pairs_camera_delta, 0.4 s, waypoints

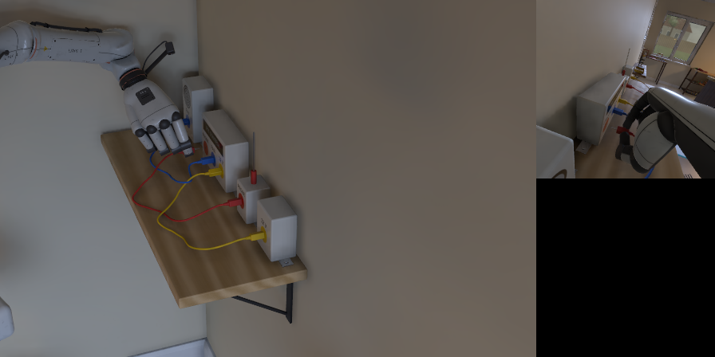R -186 -54 2039, 40 80 45, 32 34 -88, 0, tips 24 50 154, 26 79 157, 10 64 89, -15 61 79, -31 60 72. Base. Camera 1050, 1 -85 -52

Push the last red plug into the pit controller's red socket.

position x=+2 y=+0 z=+0 rotation rx=+0.0 ry=-0.6 rz=-0.8 grip=+1 thumb thumb_x=+2 thumb_y=+7 thumb_z=-3 index index_x=+1 index_y=-8 index_z=-4 middle middle_x=+0 middle_y=+0 middle_z=+0 ring ring_x=-1 ring_y=+0 ring_z=-1 little little_x=+1 little_y=+0 little_z=+0 | base forward=+0 left=+0 turn_left=+0.0
